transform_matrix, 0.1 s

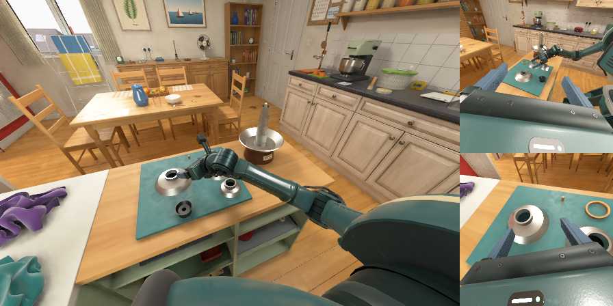R 562 -50 110, 71 43 -57, 52 -85 1, 94. L 362 362 358, 40 -90 -17, -91 -37 -17, 110. Base. Head -22 38. Camera 109 -32 512, 73 -29 -62, -37 -93 0
right matrix: 0.478 0.523 0.706 0.562 0.304 -0.852 0.426 -0.050 0.824 0.011 -0.566 0.110; gripper: 0.094
left matrix: -0.092 -0.914 0.395 0.362 -0.222 -0.368 -0.903 0.362 0.971 -0.170 -0.169 0.358; gripper: 0.110
base: 0.000 0.000 0.000
head: -0.377 0.664

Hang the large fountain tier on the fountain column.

right matrix: 0.456 0.581 0.674 0.563 0.336 -0.814 0.474 -0.010 0.824 0.011 -0.566 0.098
left matrix: -0.092 -0.914 0.395 0.361 -0.221 -0.368 -0.903 0.362 0.971 -0.170 -0.169 0.357
head: -0.376 0.664
